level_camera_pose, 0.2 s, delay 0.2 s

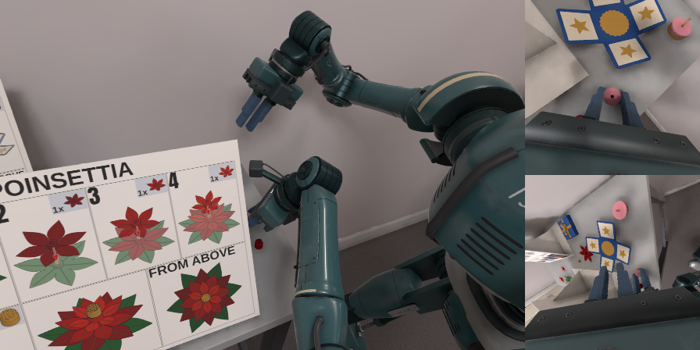R 1 357 575, -50 85 -18, 80 53 29, 16. L 23 521 459, -51 82 26, 45 0 89, 30. Base. Camera 539, 6 65 75, 100 -10 0
R500589394450585482580553529016 L506630365449582526545500589030 B500500500

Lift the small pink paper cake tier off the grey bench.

R500591393450585483580553528016 L506628365448582526545500589027
